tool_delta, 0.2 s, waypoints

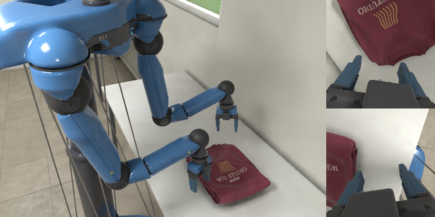R 164 853 711, 10 99 -9, -70 1 -71, 73. L 333 815 1024, 15 99 -8, -96 17 23, 75. Base. Camera 1050, 1 56 83, 100 -2 0

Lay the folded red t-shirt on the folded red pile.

R490502499502502483505 L482514494503502491500 B500500500
